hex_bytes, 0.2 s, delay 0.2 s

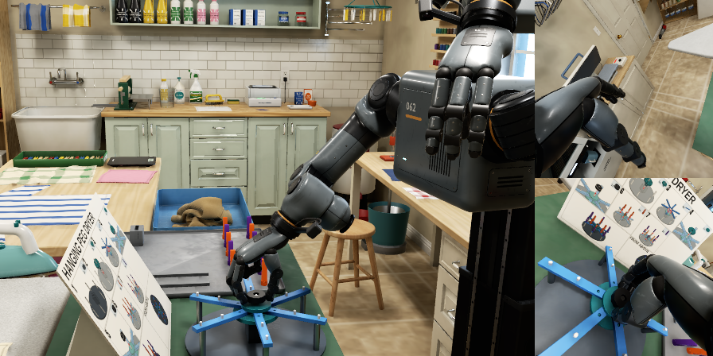R -13 508 1080, 2 100 -1, -99 2 -11, 33, tips 16 20 124, 26 71 125, 6 70 124, -13 42 57. L 229 125 718, 0 100 0, 47 0 88, 96, tips 17 13 122, 29 -106 123, 6 -107 125, -18 -107 121. Base. Camera 605, 0 24 97, 100 -2 0

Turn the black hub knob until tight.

8007FF7EF7D87BB46A80F8077B880180E8427FF8008437FF7FE7F8831800800800800800800000800800800800800800800800800800800800800800800
